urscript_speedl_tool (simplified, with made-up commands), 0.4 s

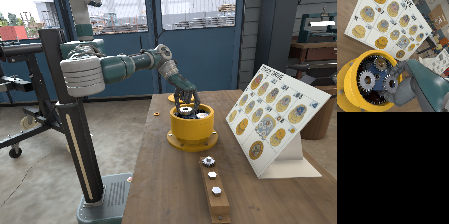R 51 310 733, -6 99 -13, 92 1 -39, 44, tips 15 17 124, 24 76 125, 6 77 126, -10 43 56, -22 41 51. Base. Camera 453, -2 40 92, 100 6 0

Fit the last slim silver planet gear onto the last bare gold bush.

speedl(in_tool([-0.022, 0.019, 0.036, 0.00, 0.00, 0.00]), a=5)
rq_move(174)
set_thumb([-0.009, -0.062, 0.039])
set_index([0.004, 0.034, 0.012])
set_middle([0.002, 0.032, 0.018])
set_ring([0.001, 0.002, -0.003])
set_little([0.000, 0.000, 0.000])
set_base([0.000, 0.000, 0.000])
